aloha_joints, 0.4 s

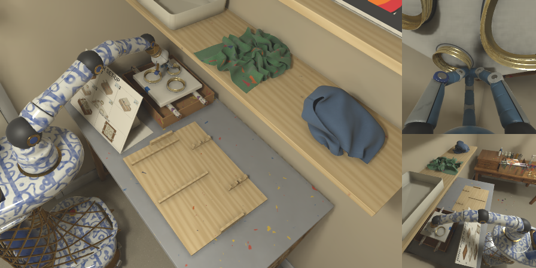R joints -14 64 4 45 -9 37 -83, 809 195 119, 54 11 -84, -21 98 0, 0, tips 0 -8 146, 5 4 145, -6 4 145. Torso joints 581. Base. Camera 52 -883 1185, 44 45 -78, 77 -63 8
[-0.237, 1.125, 0.076, 0.788, -0.151, 0.654, -1.443, 0.00, 0.000, -0.008, 0.146, 0.005, 0.004, 0.145, -0.006, 0.004, 0.145, 0.581, 0.000, 0.000, 0.000]

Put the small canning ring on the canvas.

[-0.236, 1.121, 0.078, 0.780, -0.150, 0.667, -1.444, 0.03, 0.000, -0.012, 0.147, 0.007, 0.005, 0.146, -0.009, 0.006, 0.145, 0.581, 0.000, 0.000, 0.000]
